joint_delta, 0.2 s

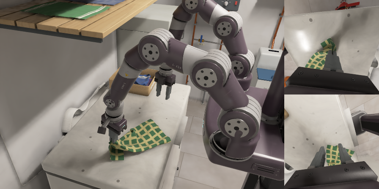R joints 13 28 22 116 20 15 -107, 376 -241 146, 1 9 -100, -97 26 1, 44. L joints -8 40 25 87 9 22 -107, 496 113 116, 9 -7 -99, 95 -28 11, 2. Torso joints 834. Base. Camera 162 770 812, 26 -80 -54, -95 -32 2

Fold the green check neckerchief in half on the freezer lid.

R484500506503514490511500 L521535495466502512467498 B500500500
